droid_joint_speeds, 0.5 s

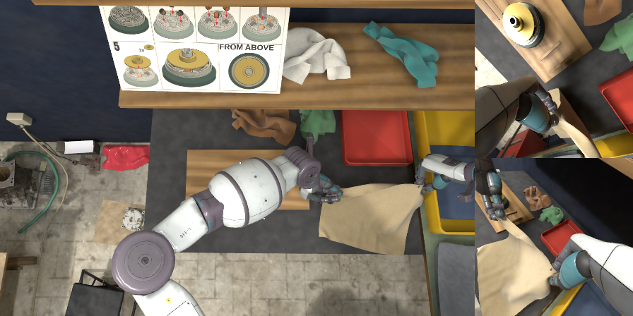R joints 108 45 -82 95 88 -72 16, 745 -140 186, -33 -6 -94, 75 58 -31, 0, tips 16 50 154, 28 62 155, 6 63 155. L joints 129 50 -119 103 125 -56 135, 679 109 165, 0 -91 -41, 25 -40 88, 0, tips 21 -53 152, 30 -68 155, 5 -66 154. Torso joints 452. Base. Camera 458 383 1209, 25 5 -97, 19 -98 0

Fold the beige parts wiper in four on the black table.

[0.11, 0.20, 0.08, 0.37, 0.09, -0.15, 0.18, 1.00, 0.000, 0.000, 0.000, 0.000, 0.000, 0.000, 0.000, 0.000, 0.000, 0.18, 0.14, 0.00, 0.37, -0.06, -0.01, 0.27, 1.00, 0.002, -0.013, -0.006, 0.000, 0.010, -0.004, 0.001, 0.006, -0.004, 0.004, 0.000, 0.000, 0.000]
